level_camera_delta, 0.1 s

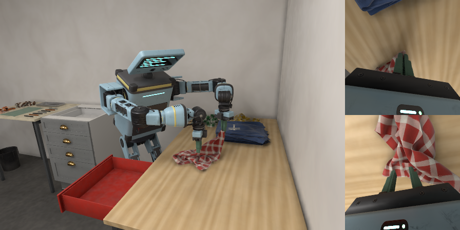R 123 539 1105, 0 100 0, 31 0 95, 34. L 295 483 1247, 1 100 0, 61 -1 -79, 3. Base. Camera 1448, -1 29 96, 100 5 0

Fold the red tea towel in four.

R511507509499510499500 L500500500500500500498 B500500500
